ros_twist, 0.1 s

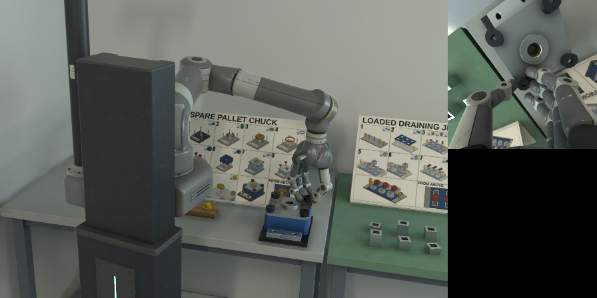R 461 -268 850, 1 3 -100, 33 94 3, 22, tips 0 -21 176, 30 15 177, 0 24 179, -30 16 177. Base. Camera -1125 -732 1575, 85 41 -34, 44 -90 3

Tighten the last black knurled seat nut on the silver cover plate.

twist: {linear: {x: -0.001, y: -0.002, z: -0.008}, angular: {x: 0.00, y: 0.00, z: 0.16}}
gripper: {position: 0.008}
thumb: {thumb_x: 0.000, thumb_y: -0.019, thumb_z: 0.013}
index: {index_x: 0.000, index_y: -0.011, index_z: -0.005}
middle: {middle_x: 0.000, middle_y: 0.038, middle_z: 0.020}
ring: {ring_x: 0.000, ring_y: -0.004, ring_z: -0.011}
cmd_vel: {linear: {x: 0.000, y: 0.000}, angular: {z: 0.00}}
